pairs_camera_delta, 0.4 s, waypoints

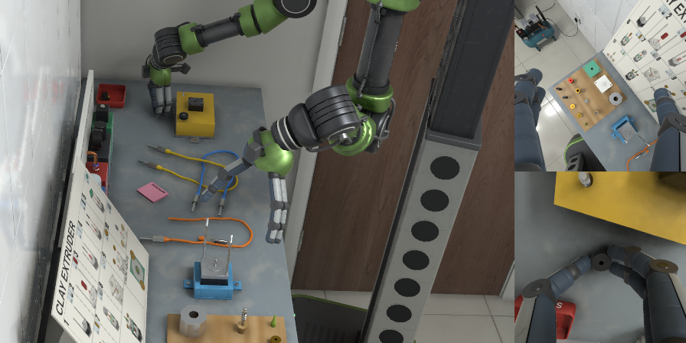R -270 -174 2269, -10 81 58, 44 56 -71, 19, tips 0 -19 145, 12 17 146, -12 17 147. L -29 73 1421, -43 89 12, -79 -44 43, 126, tips 0 75 145, 12 -74 147, -12 -74 147. Base. Camera 1281, 12 -79 -60

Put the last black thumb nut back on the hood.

R: position x=+4 y=-22 z=-17 rotation rx=+0.3 ry=-0.7 rz=+0.3 grip=-19 thumb thumb_x=+0 thumb_y=+28 thumb_z=-15 index index_x=+0 index_y=-25 index_z=-10 middle middle_x=+0 middle_y=-23 middle_z=-11 | L: position x=+0 y=+0 z=+0 | base forward=+0 left=+0 turn_left=+0.0
